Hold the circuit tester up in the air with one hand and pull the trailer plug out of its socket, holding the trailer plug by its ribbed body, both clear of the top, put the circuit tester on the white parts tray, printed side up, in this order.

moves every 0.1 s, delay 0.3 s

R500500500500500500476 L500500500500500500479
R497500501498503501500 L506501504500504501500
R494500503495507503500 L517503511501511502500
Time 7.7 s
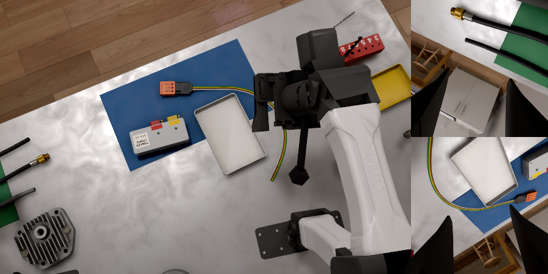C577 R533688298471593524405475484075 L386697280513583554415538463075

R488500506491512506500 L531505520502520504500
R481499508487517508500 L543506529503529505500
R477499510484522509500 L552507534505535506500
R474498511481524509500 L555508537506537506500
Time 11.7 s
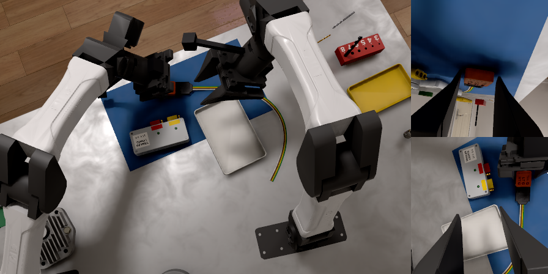C577 R497687314452585478473510596051 L477723331568573500496503600035

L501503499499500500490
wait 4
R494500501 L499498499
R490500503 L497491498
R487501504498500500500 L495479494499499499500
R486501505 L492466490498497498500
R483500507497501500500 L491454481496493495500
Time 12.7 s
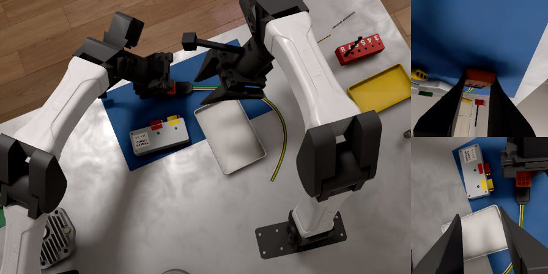C577 R497687314452585478473510596051 L476723331568573500496503600033

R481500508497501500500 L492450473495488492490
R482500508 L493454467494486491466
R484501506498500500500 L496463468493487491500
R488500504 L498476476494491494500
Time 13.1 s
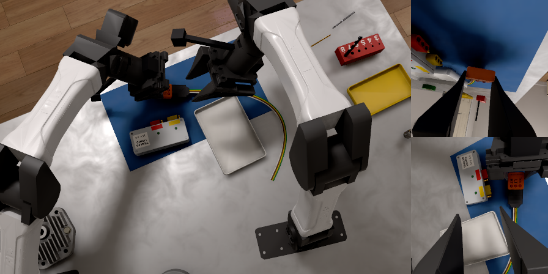C577 R492688316452584476474512596051 L474714327570572500492508599034

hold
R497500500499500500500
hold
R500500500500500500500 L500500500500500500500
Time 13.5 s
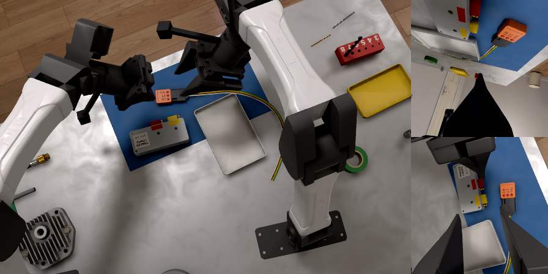C577 R486688319452584475474514596051 L472699316576564507478517596000

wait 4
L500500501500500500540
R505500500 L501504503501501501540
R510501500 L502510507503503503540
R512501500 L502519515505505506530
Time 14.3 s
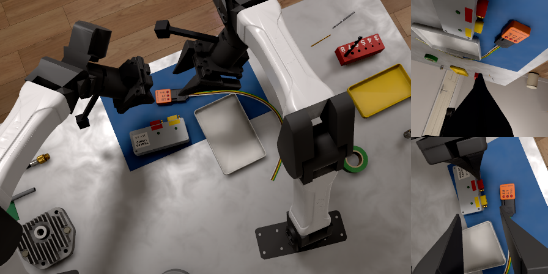C577 R486688319452584475474514596051 L472699315576564506477518596000

R513500500 L504528519506508509500
L506533521506509509500
L505534519505508508500
L503532514504505506500
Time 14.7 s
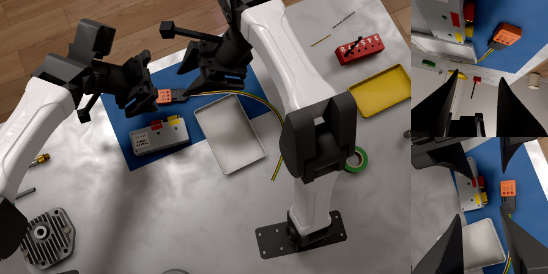C577 R489688319452584474474514595051 L473703319573568506480512597053

L501529509503503504500
R502498499 L501525505
L501522502
L500519499
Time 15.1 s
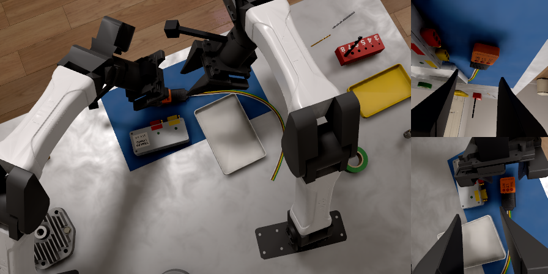C577 R490688320452584474474515596051 L474715325567574505488505599053

L500515498
hold
hold
hold
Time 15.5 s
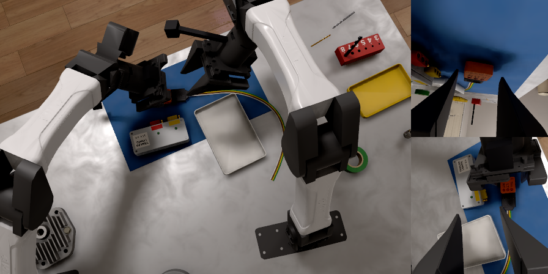C577 R490688320452584474474514596051 L474722326567574505489503599053

L500505499499501501460
L500505499499501501460
L501504499500501501460
L501503500500500501467
hold
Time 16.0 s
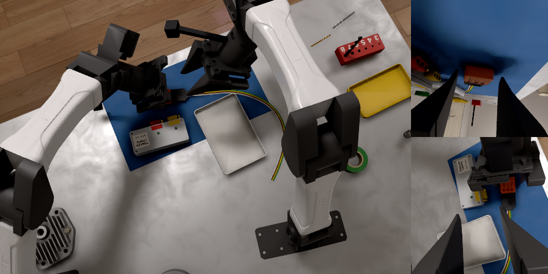C577 R490688320452584474474514596051 L474722326567574505489503599053

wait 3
R499498499 L501497500
R496498499501500501500 L501491500
R495498499501500502500 L501479498500499500500
R492498497501500502500 L499468494499498498500
R489497496501500503500 L495456486498494496500
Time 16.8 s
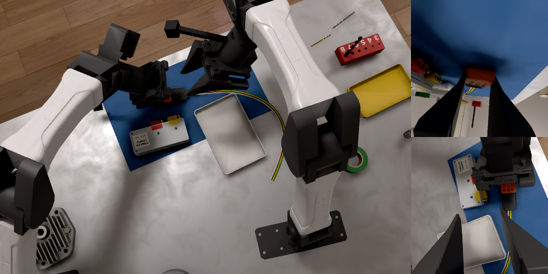C577 R490688319452584474474514595051 L474722326566575504489504599033

R488497496501500503500 L492449482499491495500
R489497497501500503500 L490450477498490493500
R490497498 L489458478497491493500
R492497498501500502500 L490472482497493495500
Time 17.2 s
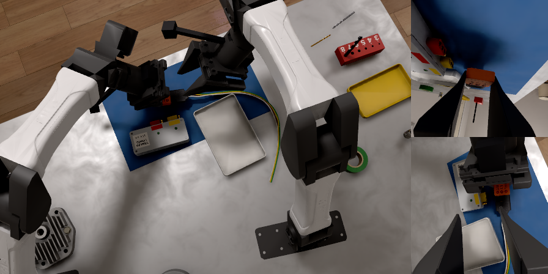C577 R487688319451583475474513596051 L474714323567574503486508599033

R493497498 L494482487498495497500
R495498499500500502500 L498490492499497498500
hold
hold
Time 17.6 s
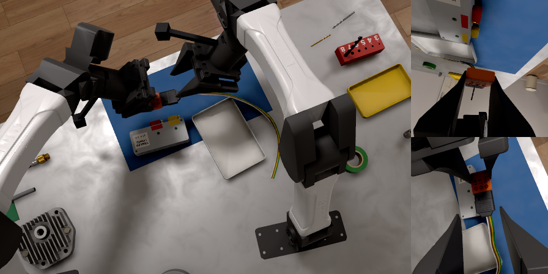C577 R484688318449582476474512596051 L470699315572569509476513596033

hold
hold
hold
hold
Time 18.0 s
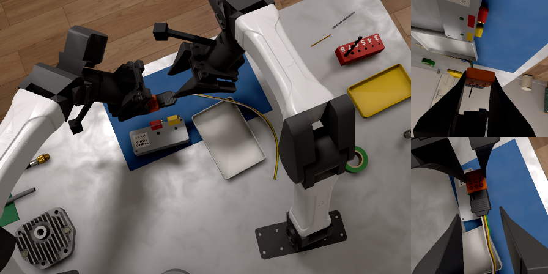C577 R483688318448582476474511596051 L469698313572568510473515595033

hold
L500494499
hold
hold
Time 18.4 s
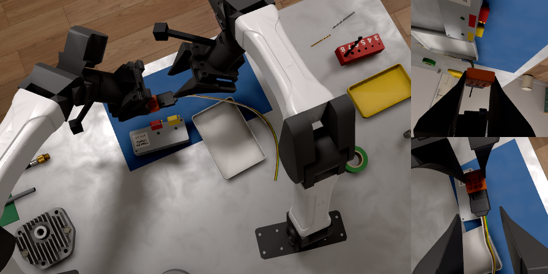C577 R483688318448582476473511596051 L469698313573568509474515595033

hold
hold
hold
hold
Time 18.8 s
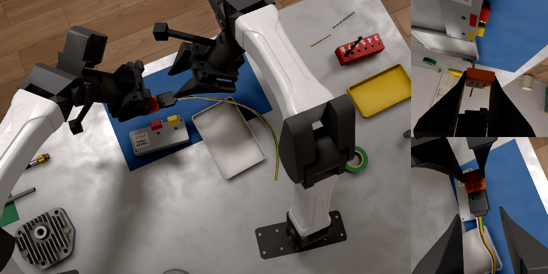C577 R483688318448582476474511596051 L469698313573568509474515595033

hold
hold
hold
hold
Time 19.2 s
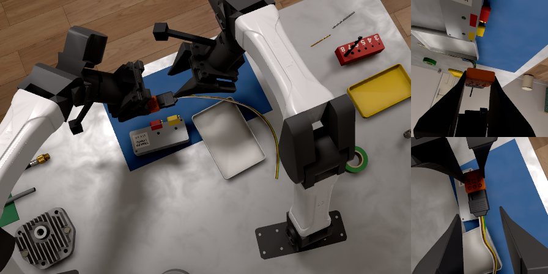C577 R483688318448582476473511596051 L469698312573568509474515595033

hold
hold
hold
hold
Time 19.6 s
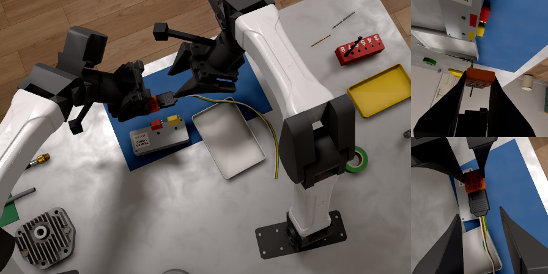C577 R483688318448582476473511596051 L469698312573568509474515595033

hold
hold
hold
hold
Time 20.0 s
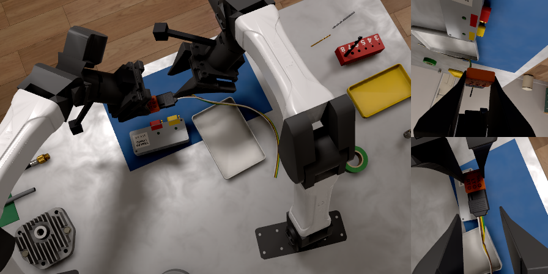C577 R483688318448582476473511596051 L469698312573568509474515595033

hold
hold
hold
hold
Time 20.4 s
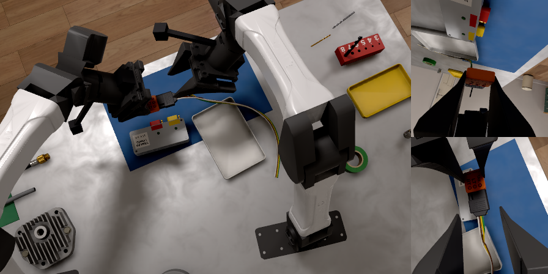C577 R483688318448582476473511596051 L469698313573568510473515595033

hold
hold
hold
hold
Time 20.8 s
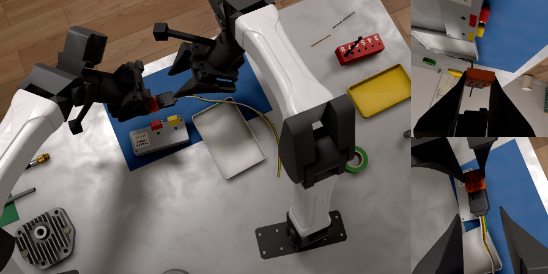C577 R483688318448582476473511596051 L469698313573568509473515595033

hold
hold
hold
hold
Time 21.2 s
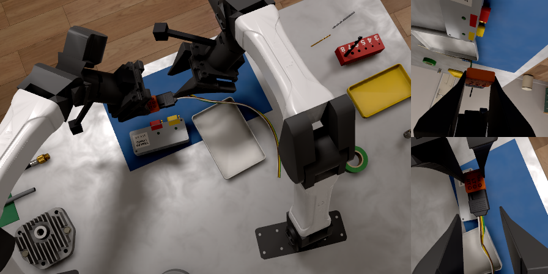C577 R483688318448582476473511596051 L469698312573568509474515595033

hold
hold
hold
hold
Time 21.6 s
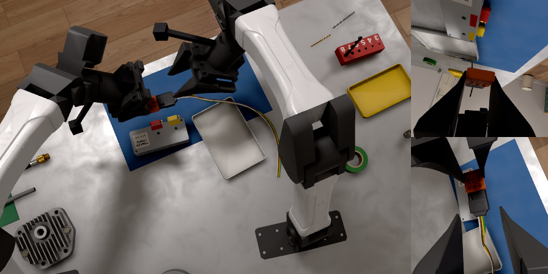C577 R483688318448582476473511596051 L469698312573568509474515595033

hold
hold
hold
hold
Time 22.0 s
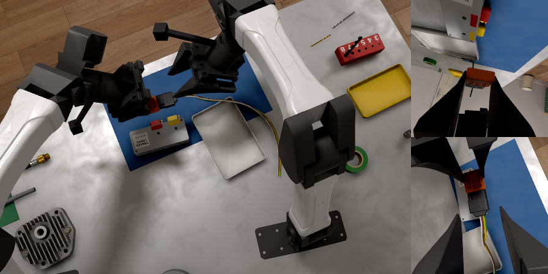C577 R483688318448582476473511596051 L469698313572568510473515595033

hold
hold
hold
hold
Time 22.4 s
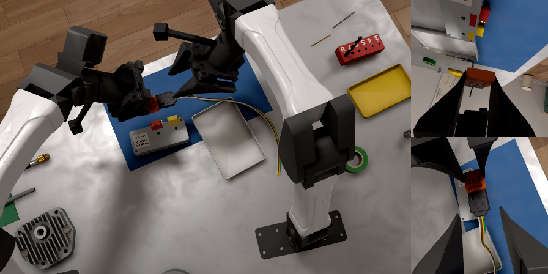C577 R483688318448582476473511596051 L469698313573568509474515595033

hold
hold
hold
hold
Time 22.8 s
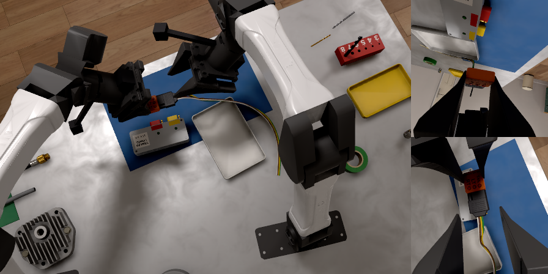C577 R483688318448582476473511596051 L470697312573568509474515595033

hold
hold
hold
hold
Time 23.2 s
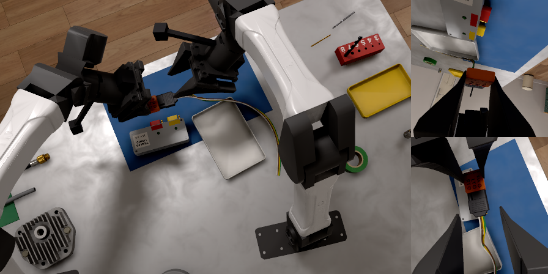C577 R483688318448582476473511596051 L470697312573568509474516595033

hold
hold
hold
hold
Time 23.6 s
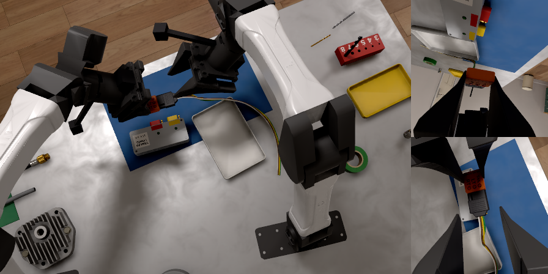C577 R483688318448582476473511596051 L469698312573568509474515595033

hold
hold
hold
hold
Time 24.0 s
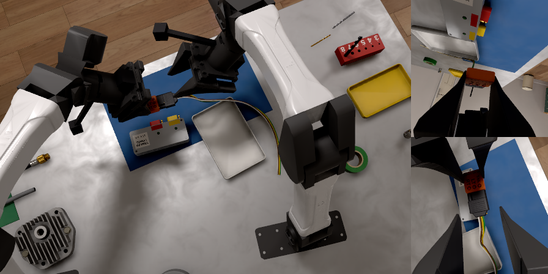C577 R483688318448582476473511596051 L470698312573568509474516595033

hold
hold
hold
hold
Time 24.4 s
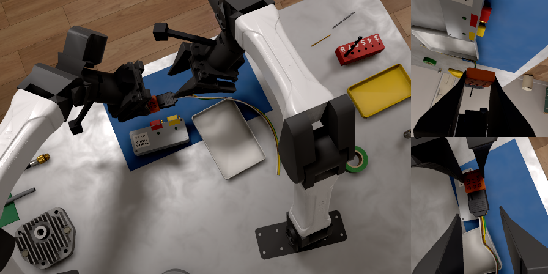C577 R483688318448582476473511596051 L469698312573568509474515595033

hold
hold
hold
hold
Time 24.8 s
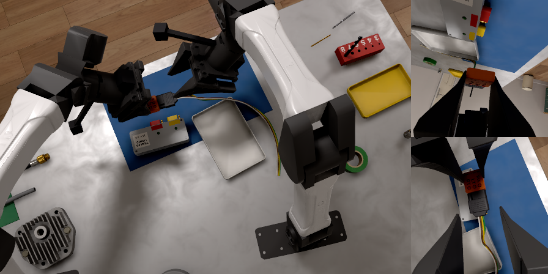C577 R483688318448582476473511596051 L469698312573568509474515595033

hold
hold
hold
hold
hold
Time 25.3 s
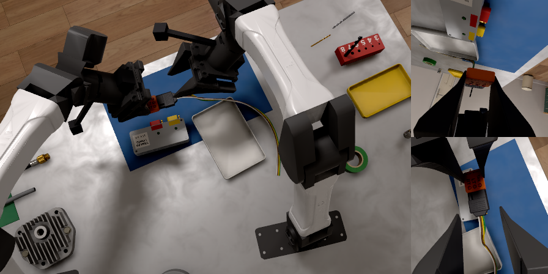C577 R483688318448582476473511596051 L469698312573568509473515595033

hold
hold
R499504497502500501500
R499510495504499502500
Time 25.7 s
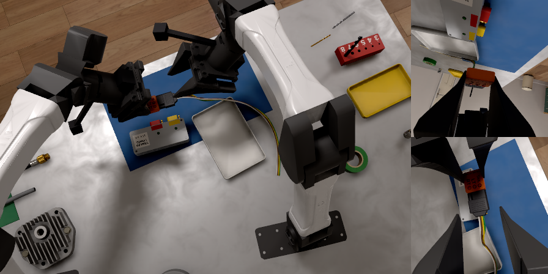C577 R483688318448582476473511596051 L469698312573568509474515595033

R498519493505499502500
R496523494505499502500
R493522494504499501500
R492517495
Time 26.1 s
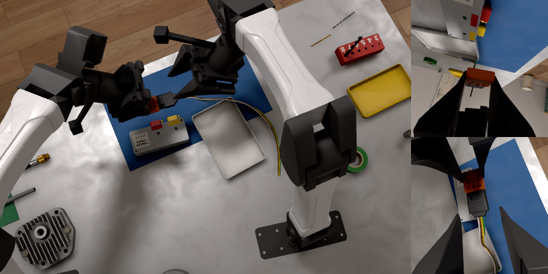C577 R483689317447582478473509596051 L469698312573568509474516595033

R493510497
R496506498
R498503499
hold
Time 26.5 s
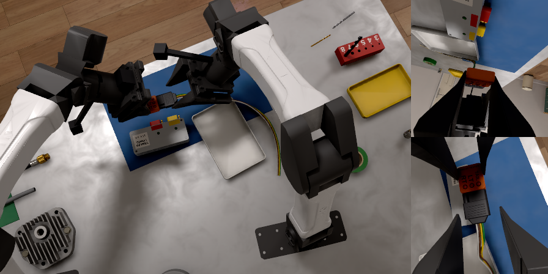C577 R481698316446582480472504596051 L469698312573568509474515595033

hold
R500500499500500500460
R500500499500500500460
R499501499500500500460
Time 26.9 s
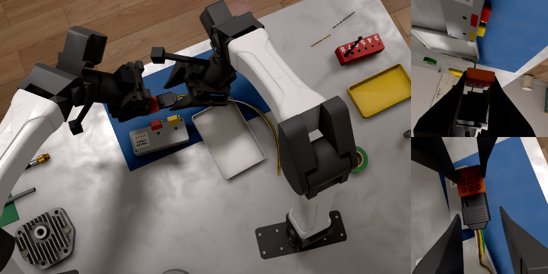C577 R479699315446582481472504596051 L470697312573568509474516595033

R498501500501500500490
R499500500501500500490
R499500500501500500490
R499500500
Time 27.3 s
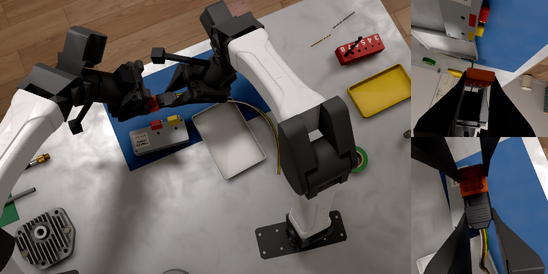C577 R480699315446582480472504596032 L469698313573568510473515595033

hold
hold
R499500500
hold
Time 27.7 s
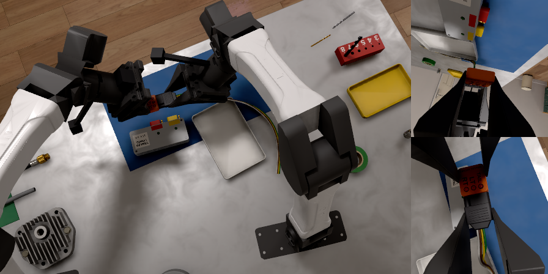C577 R480699315446582480472504596032 L469698313572568510473515595033

hold
hold
hold
hold
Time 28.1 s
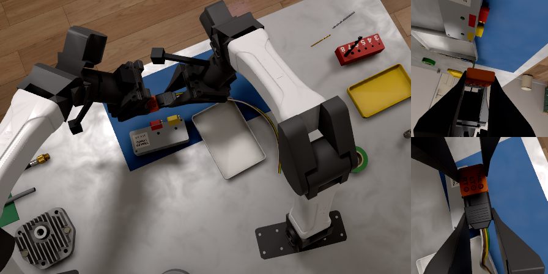C577 R479699315446582481472504596032 L469698313572568510473515595033

hold
hold
hold
hold
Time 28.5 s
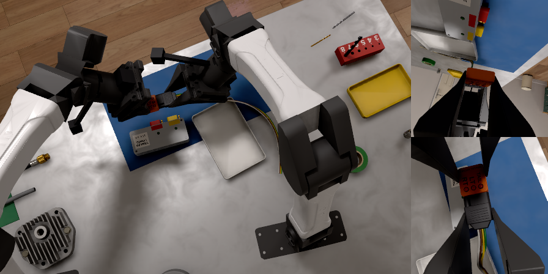C577 R479699315446582481472504596032 L469698313572568510473515595033

hold
hold
hold
hold
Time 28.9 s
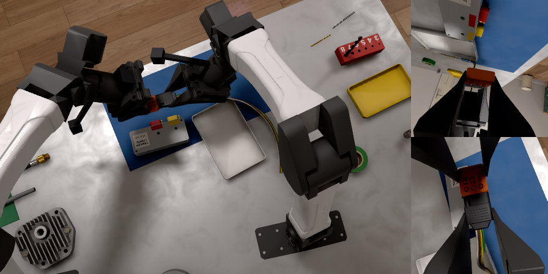C577 R479699315446582481472504596032 L469698313572568510473515595033

hold
hold
hold
hold
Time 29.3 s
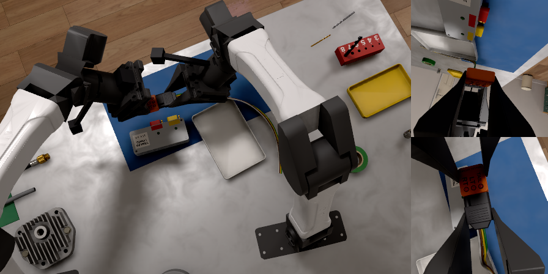C577 R479699315446582481472504596032 L469698313572568510473515595033

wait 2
R519509506502503491500 L472513488491496510500
R538518512503505483500 L445529476483492521500
R552524515504505477500 L425536461476490529500
R566528521505508473500 L408540451470487536500
R576531529504515468500 L392543442463479543500
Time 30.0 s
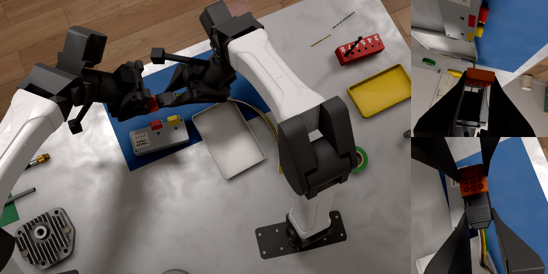C577 R480700315447582481472504596032 L468698313572569510473514595033

R585534535502523464500 L378545434457471549500
R587535536502524463500 L374545431455470550500
R587535535 L374545430457475550500
R584534529506513465500 L381544430460483547500
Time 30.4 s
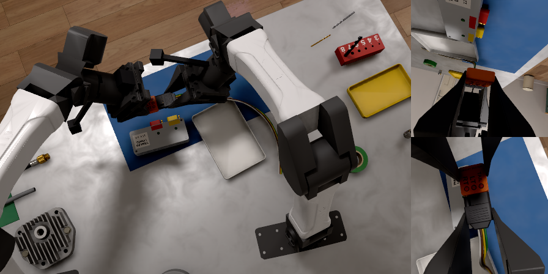C577 R482700315448583481473505596032 L467699312570571510471515594033

R582533524507507467500 L386543430462489544500
R583534524507507466500 L384543429462489545500
R585534528506511465500 L381543429460484547500
R587535532505516464500 L377544428458479549500
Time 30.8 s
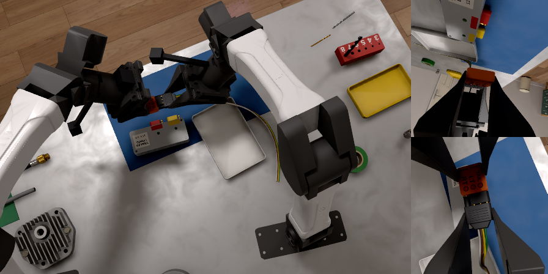C577 R482700315448583480473506596032 L466699312570571509471516594033

R589535534505519463500 L373544427456475551500
R589535534504520462500
L374544426456477551500
hold
